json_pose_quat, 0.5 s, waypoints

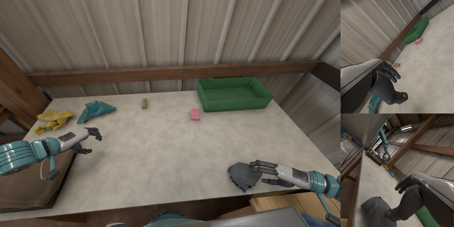R 238 -371 96, 32 44 -84, 49 68 54, 60, tips 15 9 124, 21 84 125, 4 84 125. L 435 264 143, 21 -15 -97, -79 56 -26, 41, tips 15 -19 125, 21 -74 125, 4 -74 125. Base. Head -8 48. Camera 124 -11 632, 66 -9 -74, -14 -99 0
{"right": {"position": [0.238, -0.371, 0.096], "rotation": [0.088, 0.297, 0.912, 0.268], "gripper": 0.060, "thumb": [0.015, 0.009, 0.124], "index": [0.021, 0.084, 0.125], "middle": [0.004, 0.084, 0.125]}, "left": {"position": [0.435, 0.264, 0.143], "rotation": [0.060, -0.454, 0.881, -0.115], "gripper": 0.041, "thumb": [0.015, -0.019, 0.125], "index": [0.021, -0.074, 0.125], "middle": [0.004, -0.074, 0.125]}, "base": [0.000, 0.000, 0.000], "head": [-0.140, 0.837]}

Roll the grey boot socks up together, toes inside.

{"right": {"position": [0.233, -0.338, 0.093], "rotation": [0.018, 0.268, 0.943, 0.196], "thumb": [0.016, 0.009, 0.124]}, "left": {"position": [0.435, 0.265, 0.143], "gripper": 0.040, "index": [0.022, -0.074, 0.125]}, "head": [-0.142, 0.837]}
